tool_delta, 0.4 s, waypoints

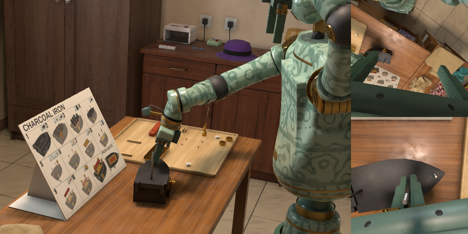R -17 758 1732, -30 95 2, 9 0 100, 6. L 270 283 1484, -4 100 1, 0 1 -100, 110. Base. Camera 1635, 2 33 94, 100 -6 0

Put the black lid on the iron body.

R500500500501500500513 L501500499 B500500500
